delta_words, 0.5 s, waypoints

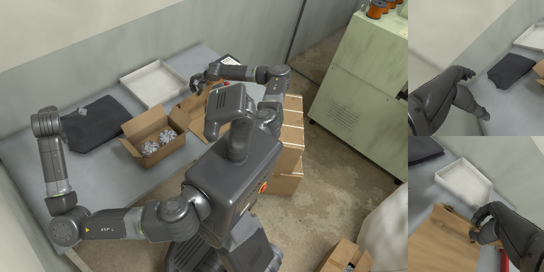R 13 1113 1189, 0 100 -1, -67 0 75, 19, tips 15 30 125, 24 64 125, 6 64 126, -10 40 66, -21 39 59. L -470 841 695, -8 98 18, 50 20 -84, 96, tips 15 12 123, 21 -106 124, 4 -106 125, -13 -107 122, -28 -104 102. Base. Camera 2049, 4 78 62, 100 -5 0

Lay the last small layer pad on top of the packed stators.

R down 5 tipaway 0 close 10t500506500i500495500m500494500r500500500l500500500 L right 0 B500500500
